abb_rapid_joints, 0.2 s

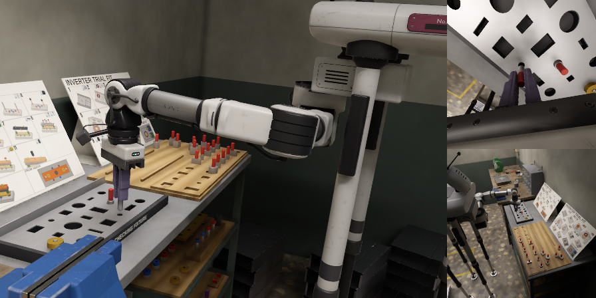R joints -102 97 86 104 83 92 109, 560 377 937, 0 0 -100, 93 -37 0, 11. Torso joints 617. Camera -30 1107 1294, 42 -87 -25, -89 -45 9
MoveAbsJ [-102.2,96.7,86.0,104.2,82.7,92.2,109.5], vmax, fine, tool0;
g_MoveTo 11.0;
Set_torso [616.7];

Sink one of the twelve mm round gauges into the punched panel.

MoveAbsJ [-102.2,96.4,86.5,104.5,83.1,91.8,109.3], vmax, fine, tool0;
g_MoveTo 0.0;
